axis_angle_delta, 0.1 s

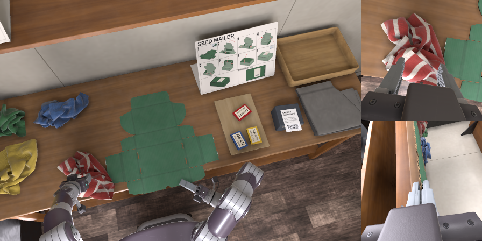R 318 -154 0, 65 76 0, 0 1 100, 6. L 415 272 149, 48 -1 -88, -2 -100 1, 63. Base. Camera 95 -93 1390, 36 -9 -93, -24 -97 0

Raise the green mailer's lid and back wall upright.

right position: 0.0 0.0 -0.1; rotation: -0.61 0.79 0.08 0.3; gripper: 0.0
left position: 0.7 0.0 -3.8; rotation: 0.01 -1.00 0.00 3.3
base: 0.0 0.0 0.0
